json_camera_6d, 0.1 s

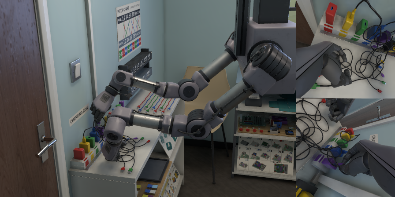R -237 99 1701, -43 72 55, -33 44 -84, 0, tips 20 38 125, 21 54 122, 5 34 76, -11 32 67, -26 33 61. L -127 222 1563, 43 24 87, 74 -65 -19, 12, tips 15 -27 108, 23 -65 110, 5 -44 74, -11 -40 66, -27 -38 59. Base. Camera 785, -3 -94 -34
{"right": {"position": [-0.237, 0.099, 1.701], "rotation": [0.842, 0.537, -0.045, -0.326, 0.442, -0.836], "gripper": 0.000, "thumb": [0.020, 0.038, 0.125], "index": [0.021, 0.054, 0.122], "middle": [0.005, 0.034, 0.076], "ring": [-0.011, 0.032, 0.067], "little": [-0.026, 0.033, 0.061]}, "left": {"position": [-0.127, 0.222, 1.563], "rotation": [-0.515, -0.722, 0.461, 0.739, -0.647, -0.189], "gripper": 0.012, "thumb": [0.015, -0.027, 0.108], "index": [0.023, -0.065, 0.110], "middle": [0.005, -0.044, 0.074], "ring": [-0.011, -0.040, 0.066], "little": [-0.027, -0.038, 0.059]}, "base": [0.000, 0.000, 0.000]}

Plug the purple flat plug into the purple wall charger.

{"right": {"position": [-0.237, 0.100, 1.701], "rotation": [0.839, 0.541, -0.053, -0.334, 0.437, -0.835], "gripper": 0.000, "thumb": [0.024, 0.072, 0.107], "index": [0.019, 0.032, 0.109], "middle": [0.005, 0.034, 0.077], "ring": [-0.010, 0.032, 0.068], "little": [-0.026, 0.033, 0.061]}, "left": {"position": [-0.127, 0.222, 1.563], "rotation": [-0.515, -0.722, 0.461, 0.739, -0.647, -0.188], "gripper": 0.012, "thumb": [0.015, -0.027, 0.108], "index": [0.023, -0.066, 0.110], "middle": [0.005, -0.044, 0.074], "ring": [-0.011, -0.040, 0.066], "little": [-0.027, -0.038, 0.059]}, "base": [0.000, 0.000, 0.000]}
